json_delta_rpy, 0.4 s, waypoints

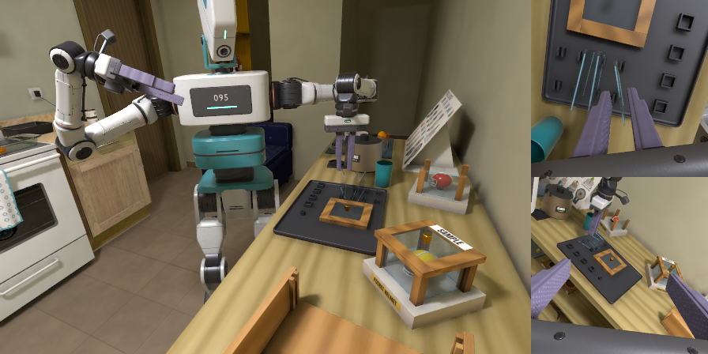R 372 -87 371, 0 92 -39, 94 14 33, 128. L 265 394 103, 7 -1 -100, -10 -99 0, 22. Base. Camera 1119 136 446, -92 0 -39, 2 100 -6

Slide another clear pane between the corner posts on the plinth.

{"right": {"position": {"x": 0.1, "y": 0.0, "z": 0.0}}, "left": {"position": {"x": 0.2, "y": -0.1, "z": -34.5}, "rotation": {"roll": 0.0, "pitch": 0.2, "yaw": -0.5}}, "base": {"forward": -0.3, "left": 0.0, "turn_left": 0.0}}
